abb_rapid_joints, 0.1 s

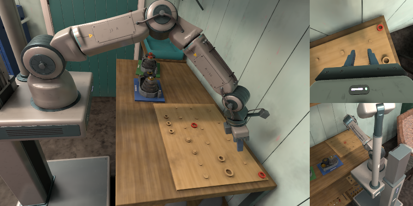R joints -4 63 -37 74 58 33 -37, 751 -214 855, 40 -14 -90, -28 -96 3, 38. Torso joints 536. Base. Camera 262 -574 1341, 24 77 -59, 97 -19 15
MoveAbsJ [-3.8,63.3,-37.4,74.2,57.6,33.2,-37.2], vmax, fine, tool0;
g_MoveTo 37.7;
Set_torso [535.5];
Set_base [0.0,0.0,0.0];

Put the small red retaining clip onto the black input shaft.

MoveAbsJ [1.2,69.5,-39.0,63.2,58.7,35.2,-32.5], vmax, fine, tool0;
Set_base [0.1,0.0,0.0];
